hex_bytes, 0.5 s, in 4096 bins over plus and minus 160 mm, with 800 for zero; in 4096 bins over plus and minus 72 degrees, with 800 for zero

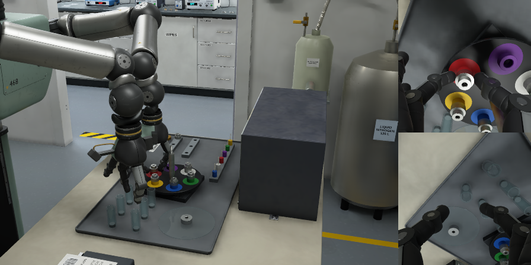R -160 549 950, 0 100 1, -55 -1 84, 40, tips 0 -30 145, 23 101 131, 0 28 147, -23 101 131. L -134 613 1202, 0 100 1, 97 0 24, 23, tips 0 21 145, 23 -78 145, 0 -19 146, -23 -82 144. Base. Camera 670, 0 38 92, 100 0 0

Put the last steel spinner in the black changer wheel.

8047FB802800800800AE280080080080080080080080080080080080099B7F17B3800800800AD180087080180070777080077F80280072876C800800800
